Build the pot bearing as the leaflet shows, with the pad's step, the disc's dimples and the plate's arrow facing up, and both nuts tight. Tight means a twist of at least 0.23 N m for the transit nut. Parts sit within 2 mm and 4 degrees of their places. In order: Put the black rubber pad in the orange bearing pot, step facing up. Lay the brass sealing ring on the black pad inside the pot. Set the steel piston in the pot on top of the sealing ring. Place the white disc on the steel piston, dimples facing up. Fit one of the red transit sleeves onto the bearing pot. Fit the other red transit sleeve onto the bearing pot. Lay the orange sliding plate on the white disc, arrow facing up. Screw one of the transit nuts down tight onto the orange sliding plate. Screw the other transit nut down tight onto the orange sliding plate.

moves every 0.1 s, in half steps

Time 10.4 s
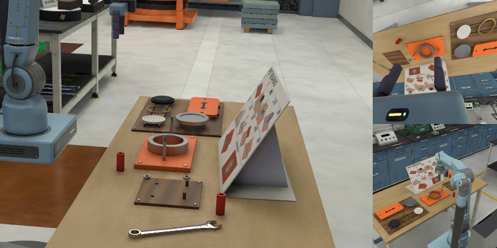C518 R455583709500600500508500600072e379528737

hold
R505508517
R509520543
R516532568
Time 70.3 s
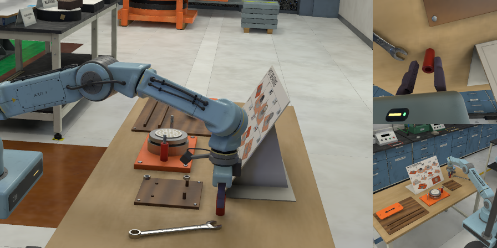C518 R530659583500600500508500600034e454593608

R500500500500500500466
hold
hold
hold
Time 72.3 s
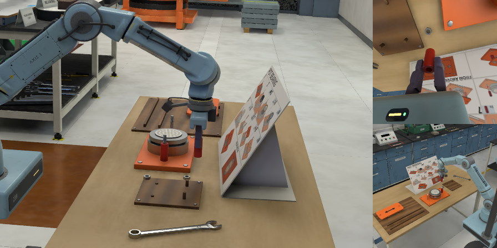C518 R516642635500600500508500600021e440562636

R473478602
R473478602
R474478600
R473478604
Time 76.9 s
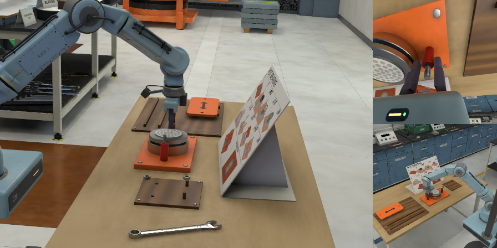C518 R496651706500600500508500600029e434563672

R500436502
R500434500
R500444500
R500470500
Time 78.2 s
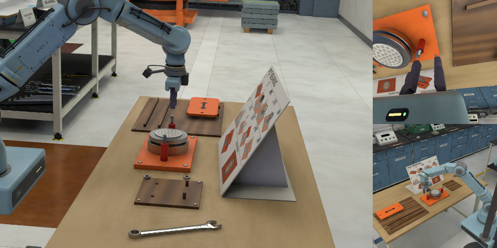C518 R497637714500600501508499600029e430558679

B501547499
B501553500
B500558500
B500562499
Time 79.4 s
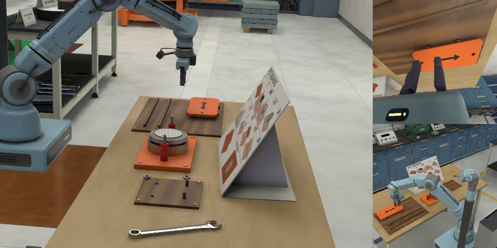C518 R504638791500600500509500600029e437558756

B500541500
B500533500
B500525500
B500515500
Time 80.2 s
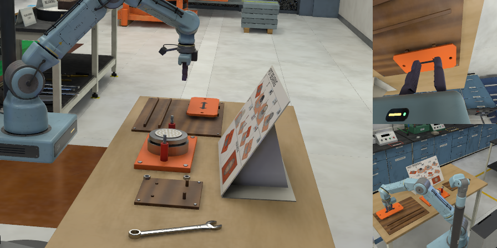C518 R505638808500600500508500600029e438558773

hold
R498498498510488496500
R495498497521478494500
R493500493525474492500
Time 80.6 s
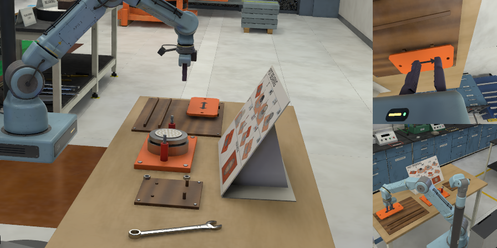C518 R505637807502600508500492600029e438556769

R491504495525474490500
R491506495522474486500
R493508493522476484500
R493510493521476482500
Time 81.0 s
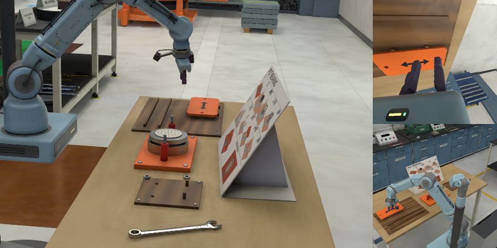C518 R503639806508596526479476595029e436552759

R492510491519478479500
R494512491516478475500
R494512491514480473500
R494514491507482470500
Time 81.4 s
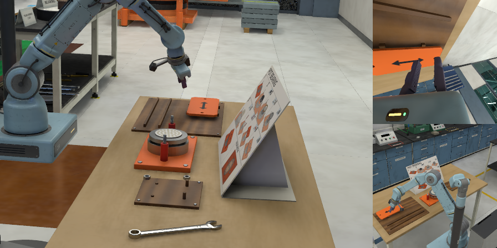C518 R502642805519590540458470586029e436550748

R494514489503482469500
R496514490499484468500
R498516488494486466500
R496516490491486469500
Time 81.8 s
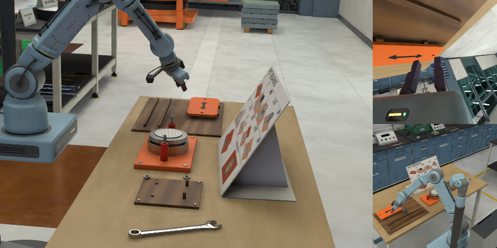C518 R501645802536583543442484580029e435549743

R496516490487488470500
R498514490483488470500
R499512492479490471500
R500516490475490472500
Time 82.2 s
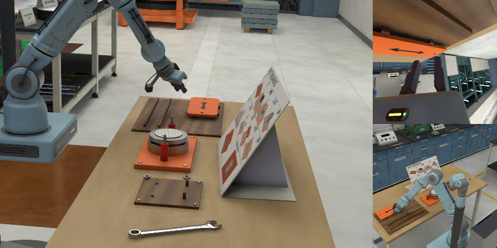C518 R500648800550578537434507574029e432547751

R499514494473490474500
R501512492474490476500
R501512492474490476500
R503512491472492478500
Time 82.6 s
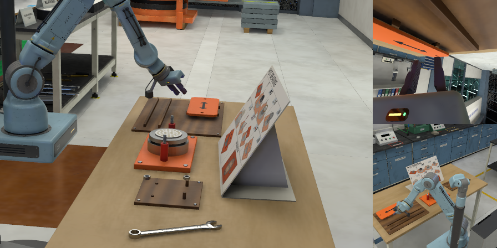C518 R500651798562574527432534565029e427547766

R501510494470492479500
R501510494468492479500
R503512493468492481500
R505510495468492481500
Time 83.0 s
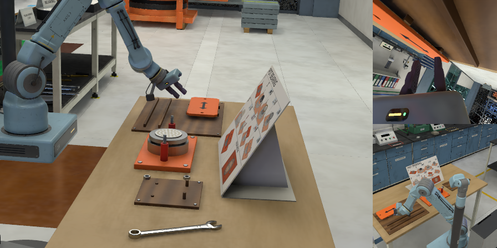C518 R501654797571568515435557550029e422550782

R503510495468492481500
R503508495467492483500
R505508495467492485500
R504508497467494485500
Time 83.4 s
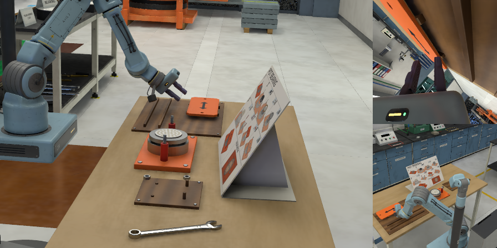C518 R502656795579561504441575529029e417557797

R504508497467494483500
R506508499467494485500e478544563
R506506497469494487500
R504504499482496491500
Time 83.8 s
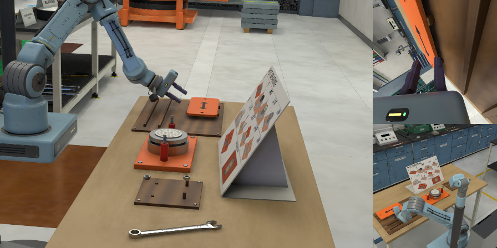C518 R503657795585552494449585507029e412566810

R500502502
hold
R498500500500500500500
R502502500
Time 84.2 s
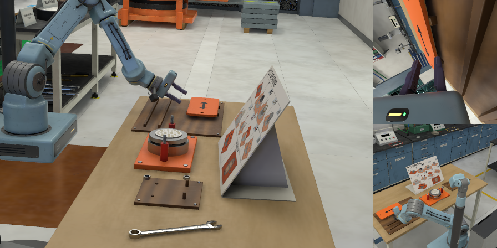C518 R503657795586550493450586504029e412568812

R511516496
R521530492
R527528493
R527518493
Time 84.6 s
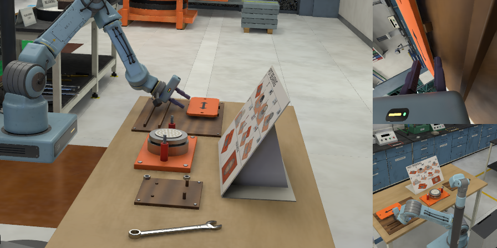C518 R507662794586550493450587504029e417572813

R528510495
R530504497500500498500
R540502497499500496500
R548502496499500494500
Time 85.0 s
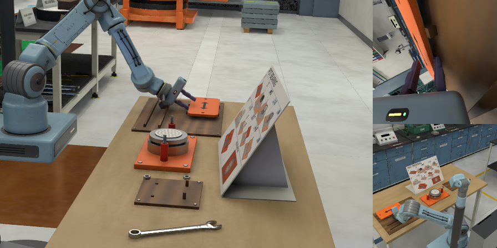C518 R513663793587549493451587504029e421574812

R558504496499500494500
R552504495499500494500
R546504496
R538504496
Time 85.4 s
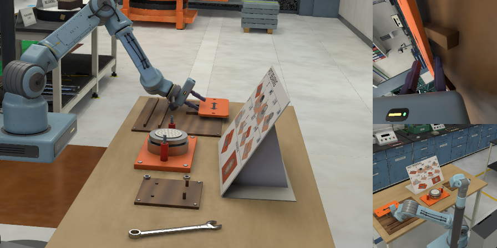C518 R522663792589546493454589504029e426578811

R532504497498500498500
R530504497
R528504497500500498500
R526504498
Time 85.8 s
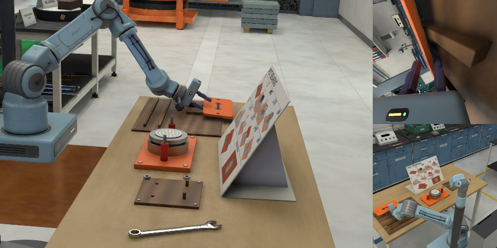C518 R528663792589545493455589503029e429581810

R518504499
hold
hold
hold
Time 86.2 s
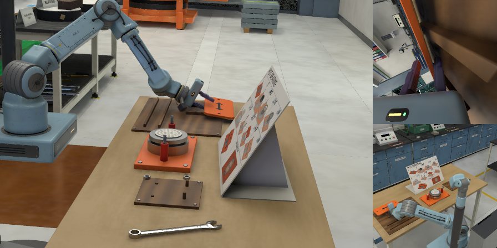C518 R530663792589544493456590503029e430581810

R504494501499500484500
R502486502497500472500
R498486502496500478500
hold
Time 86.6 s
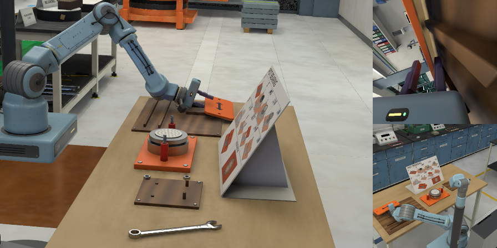C518 R530661792595531492469595502029e428586815

hold
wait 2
R500500500500500500471
hold
hold
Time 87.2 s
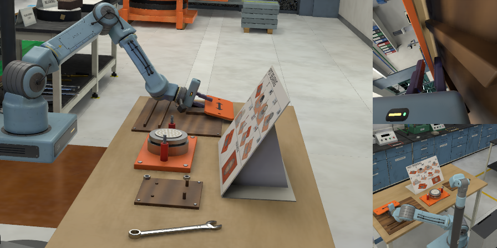C518 R530661792595531492469595502020e428587815

hold
hold
hold
hold
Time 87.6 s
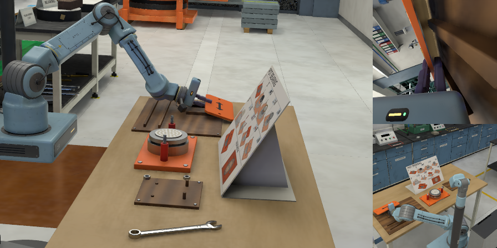C518 R530660792595530492470595503009e428587815

hold
hold
hold
R496498501498498498500
R496486501498498490500
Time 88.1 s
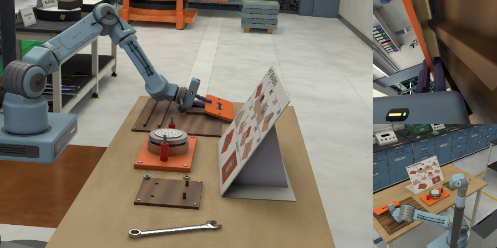C518 R530660792596528492472596503009e428587816

R492472501497498484500
R488456502496500476500
R484444503499500468500
R478442502499500468500
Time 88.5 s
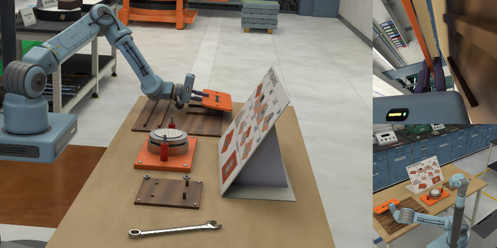C518 R527653792599514492486599501009e424589819

R470450501498500474500
R460460503499500480500
R450468504500502486500
R444468505
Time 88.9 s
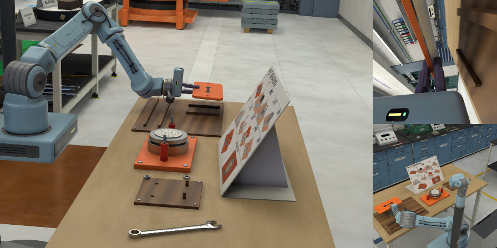C518 R517646793599505491494600500009e416587823

R440470506500502490500e454486514
R440472504500502490500e452488514
R440472504498502490500e450492515
R440472504e446492515
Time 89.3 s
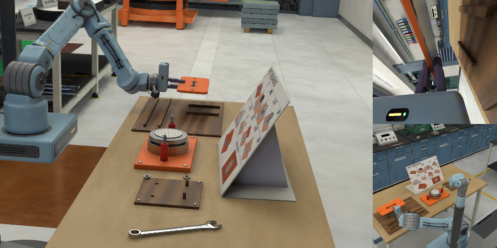C518 R504642794599503489497600499009e405582826

R444474503501502492500e449492513
R452476504501502492500e457498509
R472482501501502492500e475502506
Re493508505
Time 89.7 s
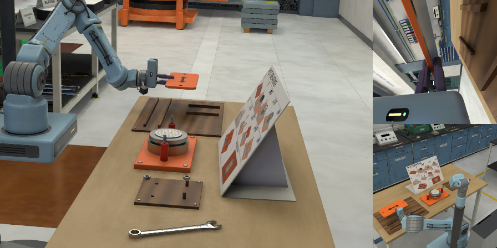C518 R495639795599502488498600500009e395579827

R502492498
hold
R498492500498500490500
hold
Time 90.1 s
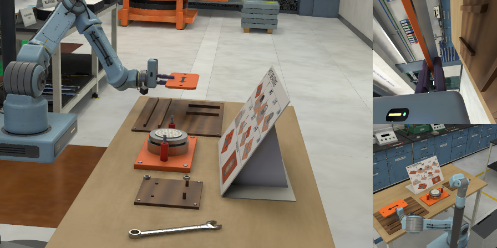C518 R496639794599501488499600500009e395580827

B500498500
R500490500501500492500 B500492500
B500483500
B500475499
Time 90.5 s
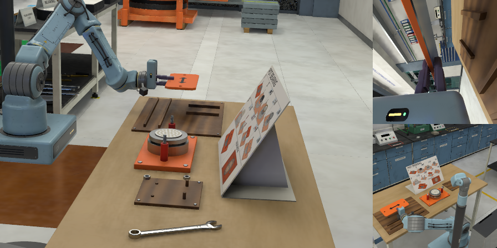C518 R495639791599500488500600499009e395580824

R499492496 B500467499
R500492498501500492500 B500460499
B501454499
B501448499
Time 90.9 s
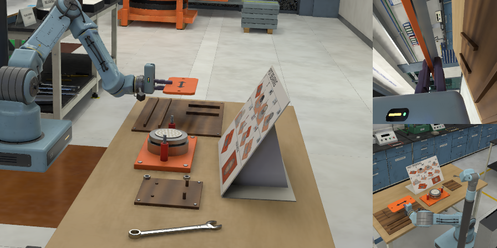C518 R494639771599500488500600500009e394581808

B500442499
B500439499
B500436499
R500492500499500492500 B500433499
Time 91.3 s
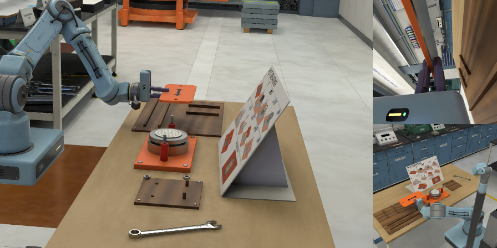C518 R492639743599500488500600500009e392581781

B501432499
R500492498 B501434499
B500435499
B500435499
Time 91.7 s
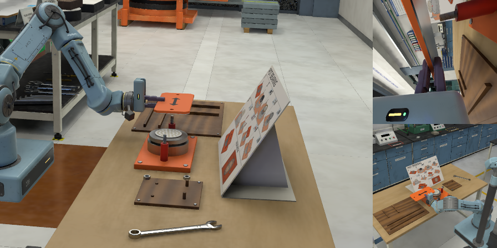C518 R490639717599499488501600499009e390581751

B501439498
B501444499
B500449499
B500454499
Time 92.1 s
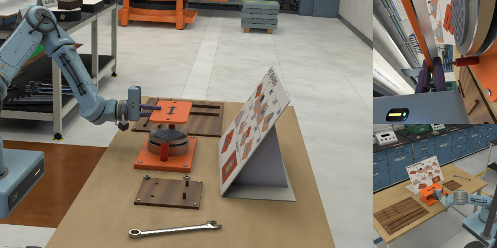C518 R488639691599499487501600500009e388581726

B501462499
B501469500
B500477500
B500485500
